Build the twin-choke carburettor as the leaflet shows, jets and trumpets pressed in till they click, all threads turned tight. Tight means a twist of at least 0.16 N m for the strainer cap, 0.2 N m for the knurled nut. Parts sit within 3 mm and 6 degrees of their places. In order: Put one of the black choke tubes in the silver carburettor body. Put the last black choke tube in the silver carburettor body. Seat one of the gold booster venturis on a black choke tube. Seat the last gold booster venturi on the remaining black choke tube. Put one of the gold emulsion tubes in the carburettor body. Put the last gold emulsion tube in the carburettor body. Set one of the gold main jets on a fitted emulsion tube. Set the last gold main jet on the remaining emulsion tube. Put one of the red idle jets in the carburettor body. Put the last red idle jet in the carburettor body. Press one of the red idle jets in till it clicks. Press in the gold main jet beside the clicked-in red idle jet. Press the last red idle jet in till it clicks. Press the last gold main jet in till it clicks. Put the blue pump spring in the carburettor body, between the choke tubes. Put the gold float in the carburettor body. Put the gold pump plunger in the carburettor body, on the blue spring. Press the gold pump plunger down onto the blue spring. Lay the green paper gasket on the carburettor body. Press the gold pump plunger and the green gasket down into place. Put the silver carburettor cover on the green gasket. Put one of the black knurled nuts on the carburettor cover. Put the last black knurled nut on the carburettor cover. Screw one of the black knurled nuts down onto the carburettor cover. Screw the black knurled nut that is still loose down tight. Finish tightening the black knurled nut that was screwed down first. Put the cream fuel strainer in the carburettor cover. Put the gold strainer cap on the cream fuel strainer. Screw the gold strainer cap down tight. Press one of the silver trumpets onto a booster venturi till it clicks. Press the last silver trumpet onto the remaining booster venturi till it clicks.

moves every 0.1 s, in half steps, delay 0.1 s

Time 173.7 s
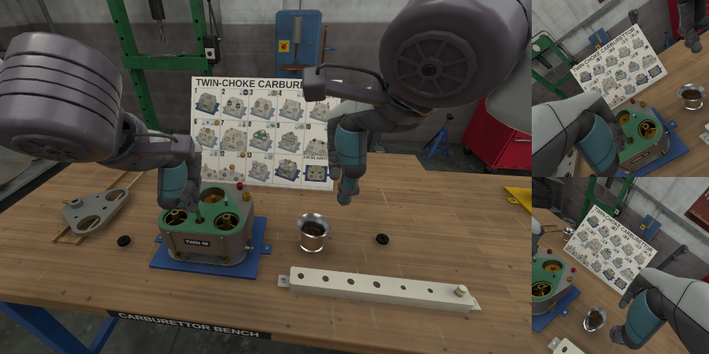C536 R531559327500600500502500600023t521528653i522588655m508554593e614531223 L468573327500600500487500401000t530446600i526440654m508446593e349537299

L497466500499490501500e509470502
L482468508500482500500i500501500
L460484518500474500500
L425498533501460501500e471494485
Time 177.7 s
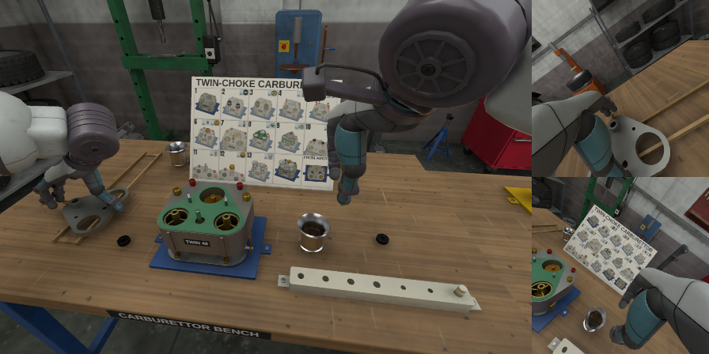C536 R531559327500600500502500600023t521528653i522588655m508554593e614531223 L390604362495600500599505487119t521526645i529357646m506357647e334523288

Lt500502498e504492501
Lt500498501i500507504m500506503
L501500499t500496502i500506503m500506503
L500500500t500495503i500506503m500506503
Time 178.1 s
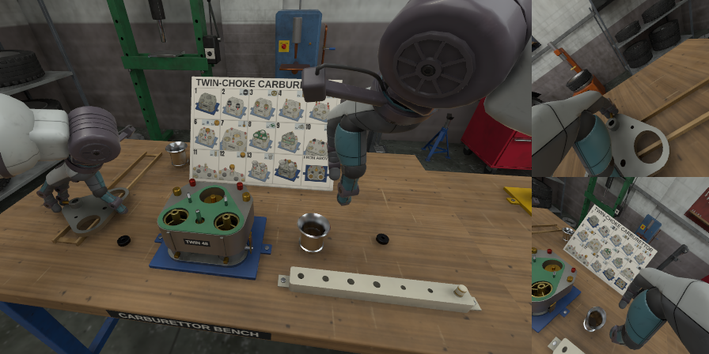C536 R531559327500600500502500600023t521528653i522588655m508554593e614531224 L390605362495600500599505487119t521529643i529364650m506363651e335523288

Lt500495503m500505503
Lt500496503i500499500m500505502
Lt501500500m500505501
Lt500501499m500505500
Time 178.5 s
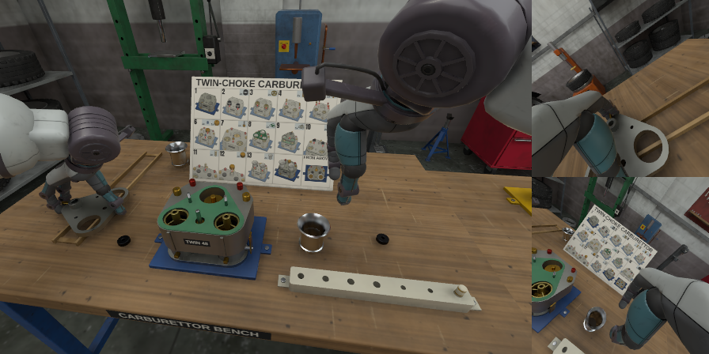C536 R531559327500600500502500600023t521528653i522588655m508554593e614531224 L390605362495600500599505487119t521524647i530367652m506370655e335523288

Lt500494502i500505502m500502500
Lt499486505i500509503m500503501
Lt500481506i500513504m500504501
Lm500507501
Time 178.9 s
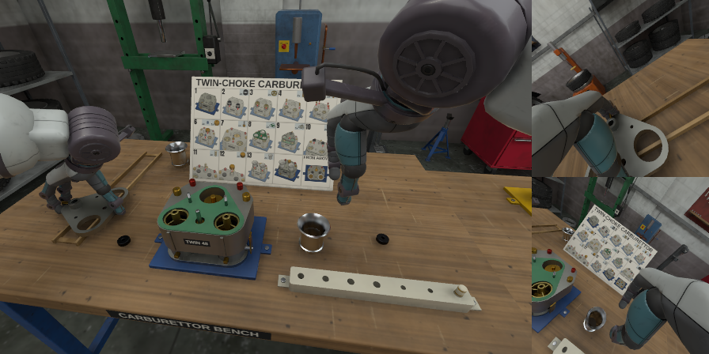C536 R531559327500600500502500600023t521528653i522588655m508554593e614531224 L390605362496600500599504487119t521520648i530368652m506369654e335523288

Lt499487503m500509501
hold
Lt498489502m501510501
hold
L499500501
L499496501
L500490500
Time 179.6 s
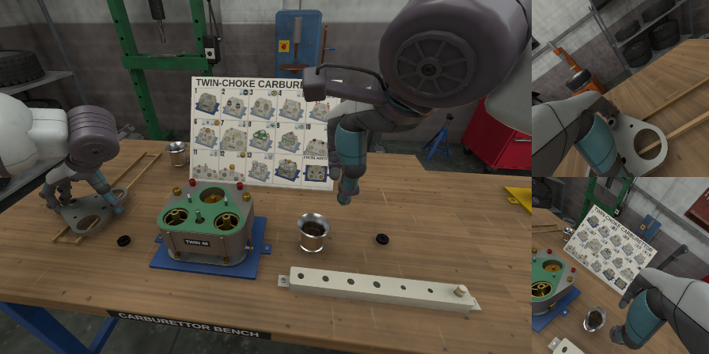C536 R531559327500600500502500600023t521528653i522588655m508554593e614531224 L390605362496600500599504487119t522518649i530367652m505368654e335523288

L500484500
L501486499
Lt498490502i498514504m501511501
L500496500
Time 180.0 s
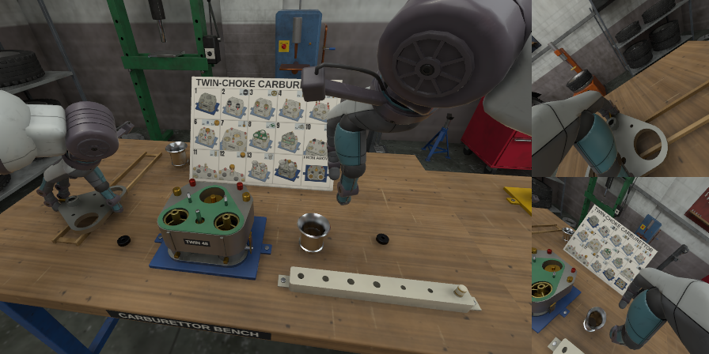C536 R531559327500600500502500600023t521528653i522588655m508554593e614531224 L390603362495600500599505487119t522518649i531367652m505368654e335522288

hold
hold
hold
L501498499
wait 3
L501482499500504500500
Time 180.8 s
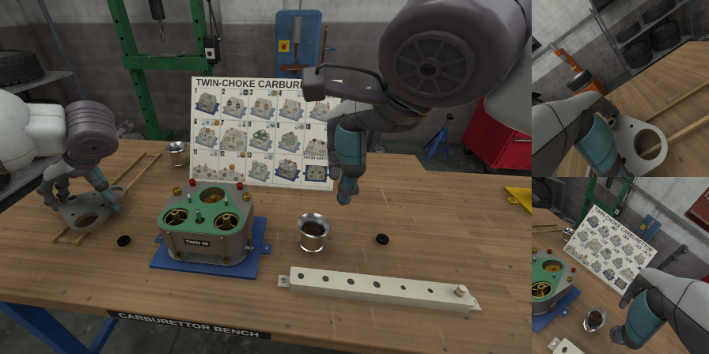C536 R531559327500600500502500600023t521528653i522588655m508554593e614531224 L390603362495600500599505487119t522518649i530367652m505368654e335522288

L503466497500508500500t497491502m502511502
L511460497500514500500
L522462493500518500500
L543458488500528500500e504472496
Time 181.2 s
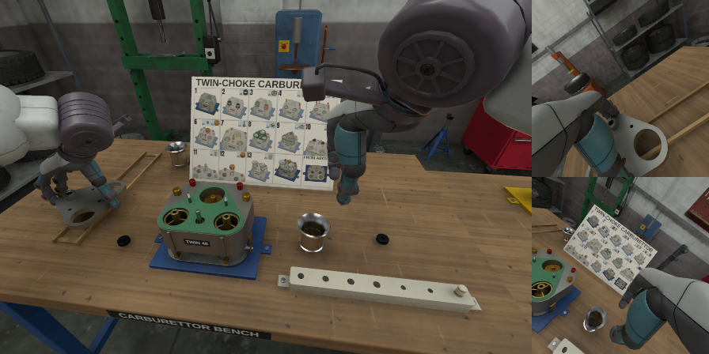C536 R531559327500600500502500600023t521528653i522588655m508554593e614531224 L391598361495600500598505482119t521519649i530367652m506368655e333520287

L560452484500536500500
L571444480500540500500
L574444477499540499500
L574444480499542499500e511466497
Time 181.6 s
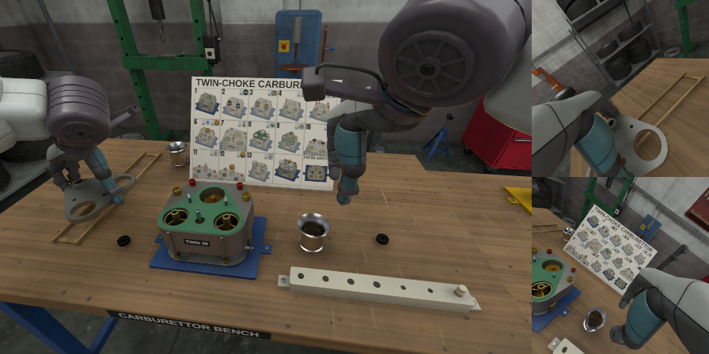C536 R531559327500600500502500600023t521528653i522588655m508554593e614531223 L402588358495600501591505459119t521519649i530367652m506368655e334514286

L574446480500542500500e511466497
L575446479500542500500e511468497
L575448479499542499500t499491501i498514504m502511501e514474499
L571456480499538499500e514474499
